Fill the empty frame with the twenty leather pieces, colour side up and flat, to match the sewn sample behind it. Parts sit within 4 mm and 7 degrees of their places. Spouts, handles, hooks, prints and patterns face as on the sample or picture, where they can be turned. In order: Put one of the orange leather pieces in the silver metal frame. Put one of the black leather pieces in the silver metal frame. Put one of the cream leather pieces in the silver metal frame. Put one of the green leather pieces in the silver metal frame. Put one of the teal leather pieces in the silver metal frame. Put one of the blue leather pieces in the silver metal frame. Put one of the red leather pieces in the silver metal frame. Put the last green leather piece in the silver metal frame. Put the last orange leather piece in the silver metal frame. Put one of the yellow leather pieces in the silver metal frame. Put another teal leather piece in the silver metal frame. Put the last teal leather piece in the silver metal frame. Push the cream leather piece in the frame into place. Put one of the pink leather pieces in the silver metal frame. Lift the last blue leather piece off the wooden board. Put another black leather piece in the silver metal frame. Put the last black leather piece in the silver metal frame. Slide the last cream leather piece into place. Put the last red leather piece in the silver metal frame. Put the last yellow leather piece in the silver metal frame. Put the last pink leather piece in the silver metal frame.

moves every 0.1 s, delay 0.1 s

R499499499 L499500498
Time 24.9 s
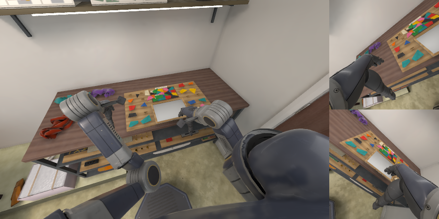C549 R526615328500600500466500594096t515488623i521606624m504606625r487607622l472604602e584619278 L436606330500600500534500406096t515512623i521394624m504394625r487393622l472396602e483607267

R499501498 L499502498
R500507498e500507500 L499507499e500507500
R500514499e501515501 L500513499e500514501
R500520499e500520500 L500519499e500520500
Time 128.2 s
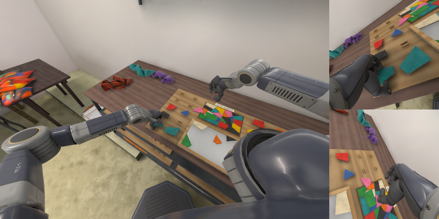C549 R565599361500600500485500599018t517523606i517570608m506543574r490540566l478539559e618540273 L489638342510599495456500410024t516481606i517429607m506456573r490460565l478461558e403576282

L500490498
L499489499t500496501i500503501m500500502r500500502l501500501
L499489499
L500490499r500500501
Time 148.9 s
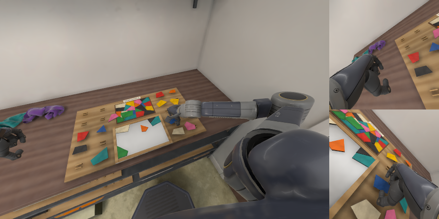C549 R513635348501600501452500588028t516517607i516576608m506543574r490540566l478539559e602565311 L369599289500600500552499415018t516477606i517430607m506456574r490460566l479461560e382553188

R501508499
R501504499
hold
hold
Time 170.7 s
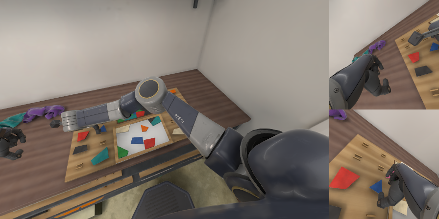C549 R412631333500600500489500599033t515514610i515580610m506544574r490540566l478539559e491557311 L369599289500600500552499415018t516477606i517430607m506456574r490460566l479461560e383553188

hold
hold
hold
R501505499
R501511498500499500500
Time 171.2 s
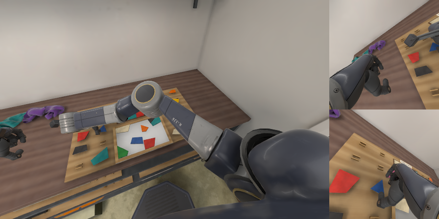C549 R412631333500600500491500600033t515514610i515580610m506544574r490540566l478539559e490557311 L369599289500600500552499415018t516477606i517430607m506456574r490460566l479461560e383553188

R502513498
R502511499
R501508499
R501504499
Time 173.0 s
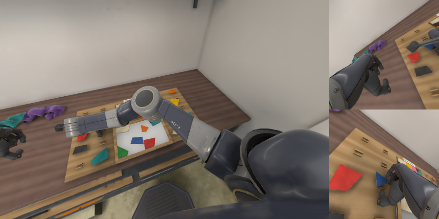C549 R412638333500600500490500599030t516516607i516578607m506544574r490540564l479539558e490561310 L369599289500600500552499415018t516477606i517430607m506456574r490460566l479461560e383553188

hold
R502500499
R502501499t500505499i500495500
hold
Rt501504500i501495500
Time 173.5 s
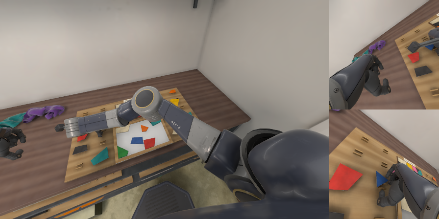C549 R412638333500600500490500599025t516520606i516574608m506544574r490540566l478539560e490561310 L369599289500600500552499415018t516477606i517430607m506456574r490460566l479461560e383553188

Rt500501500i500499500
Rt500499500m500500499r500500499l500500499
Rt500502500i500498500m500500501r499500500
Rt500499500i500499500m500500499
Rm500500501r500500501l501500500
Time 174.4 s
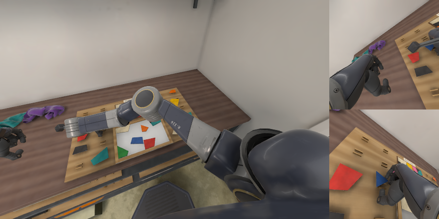C549 R412638333500600500490500599021t517521606i517571608m506544574r490540565l479539559e490561310 L369599289500600500552499415018t516477606i517430607m506456574r490460566l479461560e383553188

R501494499t500502500r500500501
R501492500t500501500
R501490500
R502488499
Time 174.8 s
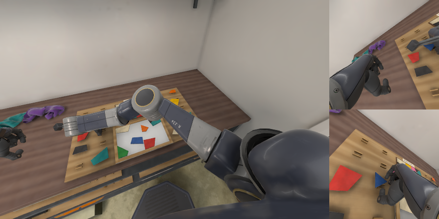C549 R412636333500600500490500599020t517523606i517571608m506544574r490540566l479539559e490560310 L369599289500600500552499415018t516477606i517430607m506456574r490460566l479461560e383553188

R502489499
R501490500
R501492499
R502495499
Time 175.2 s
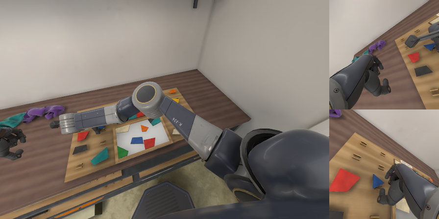C549 R412631333500600500490500599020t517523606i517571608m506544574r490540566l479539559e491558311 L369599289500600500552499415018t516477606i517430607m506456574r490460566l479461560e383553188

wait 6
R502500500
hold
hold
R509492501 Lt500502500i499498500
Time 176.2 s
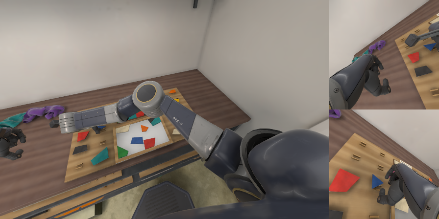C549 R412631333500600500490500599020t517523606i517571608m506544574r490540566l479539559e491558311 L369599289500600500552499415018t516477606i517430607m506456574r490460566l479461560e383553188

R519485502 Lt499510503i498490503
R534481505e528478524
R547481508500499500500e537474528
R556481510e547475529
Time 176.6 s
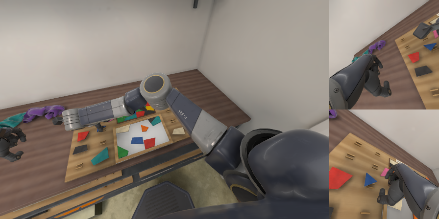C549 R423625335499600501490499599020t517522606i517571608m506544574r490540566l479539559e503549321 L369599289500600500552499415032t516485609i515421610m506456574r490460566l479461560e383553188

R561483510e552478526
R563484510499499499500e555477521
R563485510e557478515
R563486510e557479509
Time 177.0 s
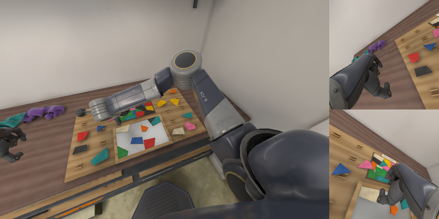C549 R445619339500600500488500599020t517522606i517571608m506544574r490540566l479539559e521541329 L369599289500600500552499415033t515486609i515420610m506456574r490460566l479461560e383553188

R563487510e560480504
R563488511500499500500e563483499
R564489511e569496496
R564489510e573511492
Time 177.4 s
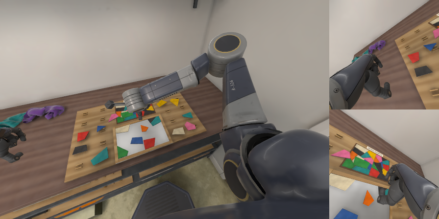C549 R472613344500600500488500599020t517522606i517571608m506544574r490540566l479539559e548532332 L369599289500600500552499415033t515486609i515420610m506456574r490460566l479461560e382553188

R564489510e576527487
R563489511e577532478
R564489512500499499500e571533468
R564490511
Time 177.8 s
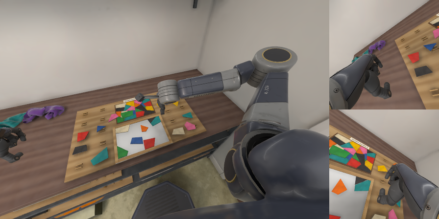C549 R503608349500600500487500599020t517522606i517571608m506544574r490540566l479539559e589545321 L369599289500600500552499415033t515486609i515420610m506456574r490460566l479461560e382553188

R564490510
R564490510e549500444
R563490511e540499443
R563490511500500500500e531500444
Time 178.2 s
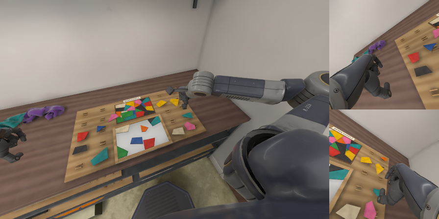C549 R527604354500600500486500599020t517522606i517571608m506544574r490540566l479539559e606546304 L369599289500600500552499415033t515486609i515420610m506456574r490460566l479461560e382553188

R563491511e524502447
R557492509e516504456
R549493508e510505467
R537495506e505504479
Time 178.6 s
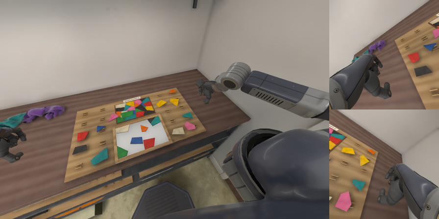C549 R556600359500600500486500599020t517522606i517571608m506544574r490540566l479539559e618548278 L369599290500600500552499415033t515486609i515420610m506456574r490460566l479461560e382553188

R525496503e503502486
R513498501
L501500500500501500500
L506503506499507500500
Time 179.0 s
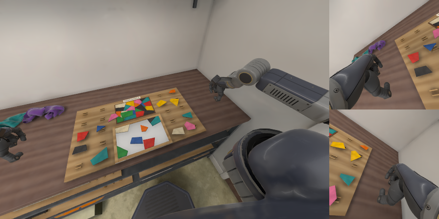C549 R565598361500600500486500599020t517522606i517571608m506544574r490540566l479539559e619548274 L369599290500600500552499415033t515486609i515420610m506456574r490460566l479461560e382553188

L513508514498515499500
L522513524497524498500
L529517531497532497500e486513534
L533520536496537496500
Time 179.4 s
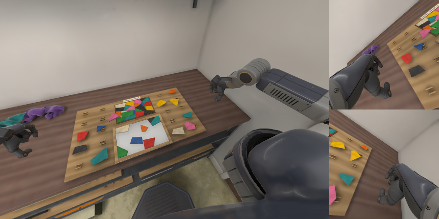C549 R565598361500600500486500599020t517522606i517571608m506544574r490540566l479539559e619548274 L374602296501600496532496405033t515486609i515420610m506456574r490460566l479461560e379556195

L535522539496539496500
L536524540497541495500
L535525539497541494500e497521564
L535526538497541493500e505520571
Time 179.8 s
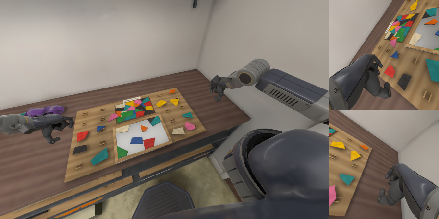C549 R565598361500600500486500599020t517522606i517571608m506544574r490540566l479539559e620549274 L391614315505599487466490406033t515486609i515420610m506456574r490460566l479461560e373567224

L534527537497540492500e513519572
L530528533498536492500e520516569
L524526527499531493500e524512561
L516522517499524494500
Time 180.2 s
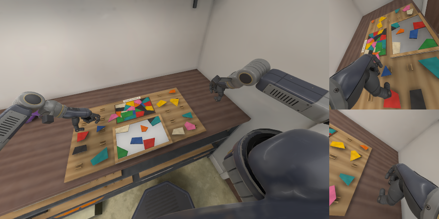C549 R565599361500600500486500599020t517522606i517571608m506544574r490540566l479539559e620548274 L405626330507598479420493440033t515486609i515420610m506456574r490460566l479461560e381574254

L509517509500516496500
L503509504501508498500
L500503500
hold
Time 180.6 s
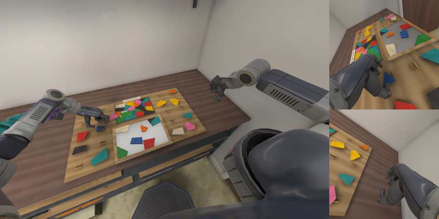C549 R565599361500600500486500599020t517522606i517571608m506544574r490540566l479539559e619548273 L409632334508597477409498458033t515486609i515420610m506456574r490460566l479461560e385576262

hold
hold
hold
R499499499 L499499498
R498499499 L498499498
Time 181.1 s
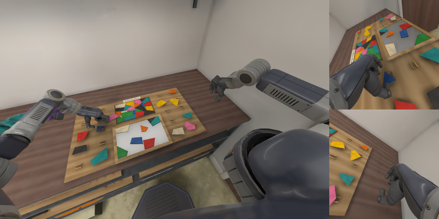C549 R565599361500600500486500599020t517522606i517571608m506544574r490540566l479539559e619548274 L408632334508597477409498458033t515486609i515420610m506456574r490460566l479461560e385576262

hold
hold
hold
L500505498500500501500
L500510497
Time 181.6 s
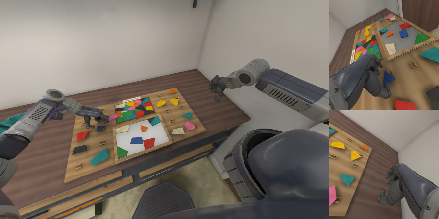C549 R565599361500600500486500599020t517522606i517571608m506544574r490540566l479539559e619548274 L408632334508597478409498458033t515486609i515420610m506456574r490460566l479461560e385576262

L500512497
L500510498501500500500
L500507499
L500504499
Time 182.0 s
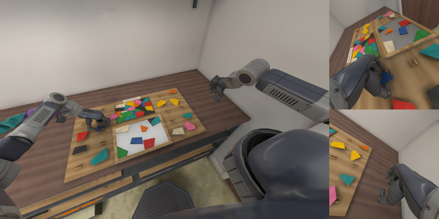C549 R565599361500600500486500599020t517522606i517571608m506544574r490540566l479539559e619548274 L408637333507597478409497458033t515486609i515420610m506456574r490460566l479461560e386579261

hold
L500500499
Lt500498499i500501499
Lt500497499i500503499r500500499
Lt500498498i500501497r499500500
Lt500497500i500502500r500500499
Lt500501500i500499500r500500501
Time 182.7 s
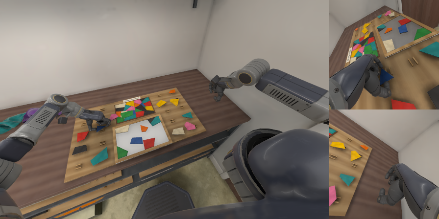C549 R565599361500600500486500599020t517522606i517571608m506544574r490540566l479539559e619548274 L408638333507597478409497458030t515484608i516422609m506456574r490460566l479461560e386579261

Lt500501499i500500499
hold
Li500500499
L500500499
L500501499t501497499i501504500
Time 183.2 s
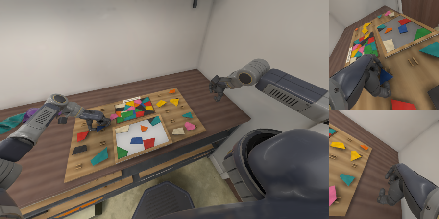C549 R565599361500600500486500599020t517522606i517571608m506544574r490540566l479539559e619548274 L408638333507597478409497458030t516484607i516422607m506456574r490460567l479461560e386579261

Lt501495499i501505500
Lt501495500i501505500
Lt500496500i500504500
Lt500501500i500501500r500500499
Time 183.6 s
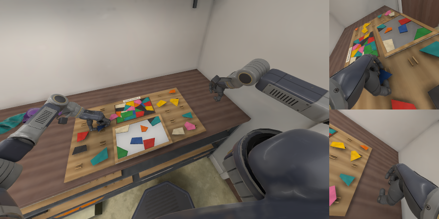C549 R565599361500600500486500599020t517522606i517571608m506544574r490540566l479539559e619548274 L408639333507597478409497458022t517479606i517427607m506456574r490460567l479461560e386580261

Lm500500499l500500499
Lt500501500i500501500m500500501l501500500
Lt500501500i500501500m500500499
Lr500500499l500500499
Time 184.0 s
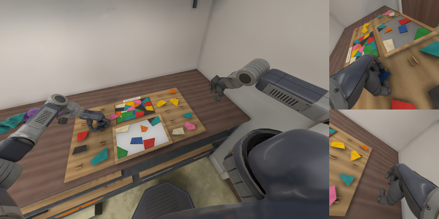C549 R565599361500600500486500599020t517522606i517571608m506544574r490540566l479539559e619548274 L408639333507597478409497458023t516480606i517429607m506456574r490460566l479461559e386580261

Lt500498500m500500501r500500501l500500501
Lt500499500m500500501r500499500l500500501
Lm500500499l501500500
Lt500499500i500501500m500500499
Lr500500499l500500499
hold
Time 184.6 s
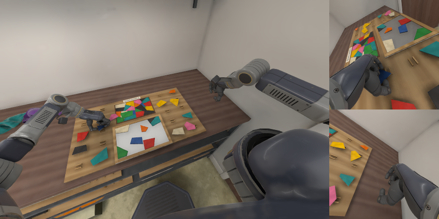C549 R565599361500600500486500599020t517522606i517571608m506544574r490540566l479539559e619548274 L408639333507597478409497458021t516479606i517430607m506456573r490459566l479461559e386580261

L500497499t501499500i500499500m500500501r500501501l500500501
L500495499l500500501
L500492498t500499500r500500501
L500491498
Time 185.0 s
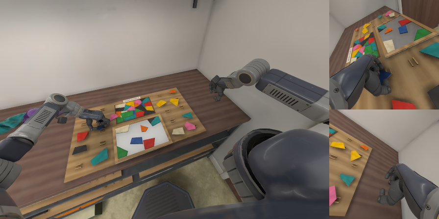C549 R565599361500600500486500599020t517522606i517571608m506544574r490540566l479539559e619548274 L408637333507597478409497458020t517477606i517429607m506456574r490460566l479461560e386579261

L500490499
L500489499
L500489499
L500491499
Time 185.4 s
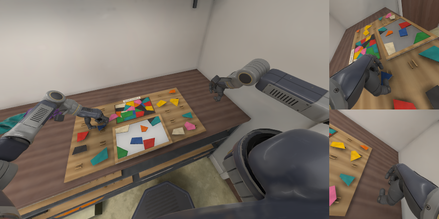C549 R565599361500600500486500599020t517522606i517571608m506544574r490540566l479539559e619548274 L408633333507597478409497458019t517477606i517429607m506456574r490460566l479461560e385578261

L500495499e499494502
hold
hold
hold
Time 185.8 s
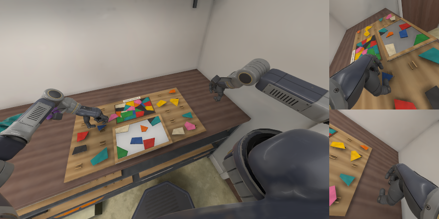C549 R565598361500600500486500599020t517522606i517571608m506544574r490540566l479539559e619548274 L408631333507597478409497458019t517477606i517429607m506456574r490460566l479461560e384575261

L500497499501497502500t499509502i499492502
L500495500501492504500t498510503i498491503
L501497502502489506500t499508502
L502501504503488506500
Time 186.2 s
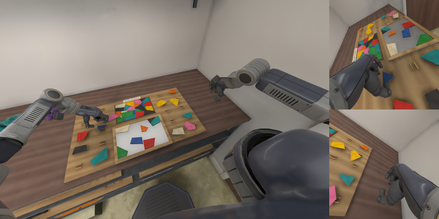C549 R565598361500600500486500599020t517522606i517571608m506544574r490540566l479539559e619548274 L408630334504598480414493449032t515486609i515421610m506456574r490460566l479461560e382575257

L502504503503489505500
L501505501502491504500
L500503500
L500500500501499501500
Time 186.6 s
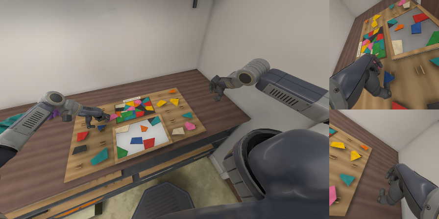C549 R565598361500600500486500599020t517522606i517571608m506544574r490540566l479539559e619548274 L409632336500599483422489438034t516487609i515420610m506456574r490460566l479461560e381575254

hold
hold
L500505498500499499500
L500510498
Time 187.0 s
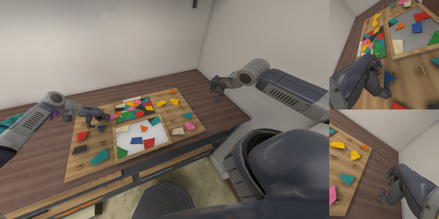C549 R565598361500600500486500599020t517522606i517571608m506544574r490540566l479539559e619548274 L408632336500599483422489438034t516487609i515420610m506456574r490460566l479461560e381575254

L500512499
L501510499
L501507499e501501501
L500504499
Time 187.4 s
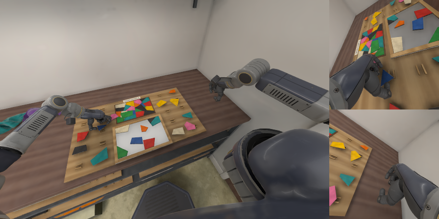C549 R565598361500600500486500599020t517522606i517571608m506544574r490540566l479539559e619548274 L409637336501599483422490438034t516487609i515420610m506456574r490460566l479461560e382578254

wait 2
Lt500498499i500501499
Lt500496499i500503499r500500499l500500499
Lt500498498i500502497r499500500l501500500
Lt500497500i500502500r500500499l500500499
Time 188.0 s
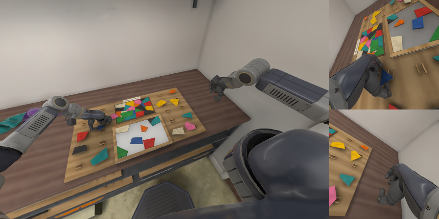C549 R565598361500600500486500599020t517522606i517571608m506544574r490540566l479539559e619548274 L409638336501599483423490438030t516484608i516422609m506456574r490460566l478461559e382578254

Lt500501500i500499500r500500501l501500500
Lt500501499i500499499
Lt500501499
L500500499i500500499
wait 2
L500502499
L500504498t501497499i501504500
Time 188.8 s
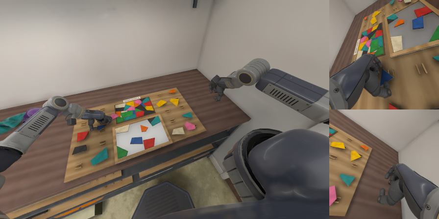C549 R565598361500600500486500599020t517522606i517571608m506544574r490540566l479539559e619548274 L409638336501599483423490438030t516484607i516422608m506456574r490460567l479461559e382578254

L500503498t501495499i501505500
Lt500497500i500501500r500500499
Lt500499500i500501500m500500499r500500498l500500499
Lm500500498
